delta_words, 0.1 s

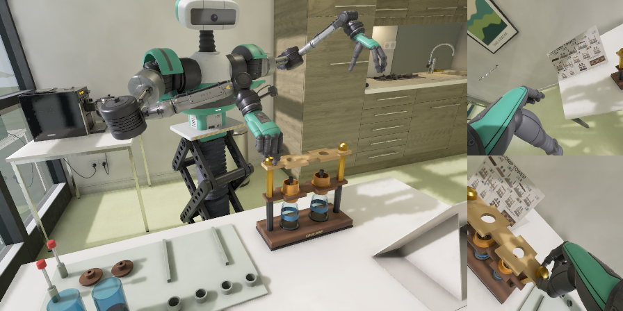R 86 293 675, 0 100 0, 54 0 -84, 10, tips 15 29 125, 18 64 125, 6 44 70, -10 40 62, -22 40 56. L 520 104 1096, 0 100 0, -61 -1 79, 96, tips 15 12 123, 21 -106 124, 4 -106 125, -13 -107 122, -28 -104 102. Base. Camera 1309, -2 38 92, 100 5 0

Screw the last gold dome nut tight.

R up 1 tipaway 0 close 2t501499500i497502500m500500500r500500500l500500500 L right 0 B500500500
